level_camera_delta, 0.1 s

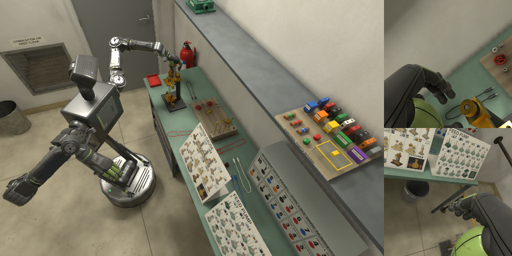R -358 908 420, -1 100 0, 95 0 -30, 96, tips 15 -12 123, 21 106 124, 4 106 125, -13 107 122, -28 104 102. L -83 965 1286, 7 100 3, -94 7 -33, 35, tips 15 -22 124, 24 -71 125, 6 -71 125, -10 -40 66, -21 -39 60. Base. Camera 2114, 3 80 60, 100 -4 0

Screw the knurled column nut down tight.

R500500500500500500500t500500500 L505505499500482502501t500500500i500500500m500500500r500500500l500500500 B500500500
